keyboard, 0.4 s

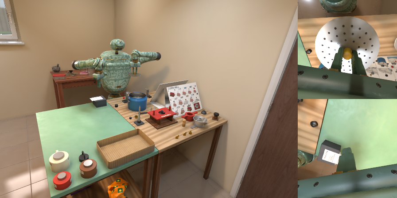R -417 515 1447, 0 100 1, -32 1 -95, 0. L -129 479 1861, 0 100 0, 94 0 33, 21. Base. Camera 782, 3 39 92, 100 -6 0

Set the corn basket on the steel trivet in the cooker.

L> x21 B 10 -17 -8.4
